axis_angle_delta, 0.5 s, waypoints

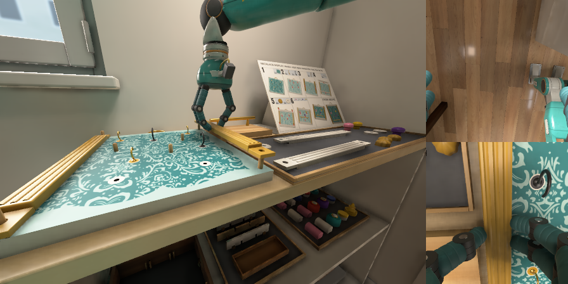R 521 -184 859, -1 2 -100, -2 100 2, 22, tips 0 -19 145, 12 21 146, -12 20 146. L 330 396 955, -2 8 -100, 2 -100 -8, 126, tips 0 75 145, 12 -74 147, -12 -74 147. Base. Head -23 17. Camera 178 -36 924, 88 -37 -30, -39 -92 0

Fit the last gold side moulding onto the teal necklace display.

right position: 0.0 -0.1 -1.3; rotation: -0.66 0.53 0.53 0.1; gripper: 0.8; thumb: 0.0 1.9 -0.8; index: 0.0 -1.6 -0.5; middle: 0.0 -1.6 -0.5
left position: 0.0 0.0 0.0; rotation: -0.97 -0.22 0.02 0.8; gripper: 12.6
base: 0.0 0.0 0.0
head: 0.1 0.0
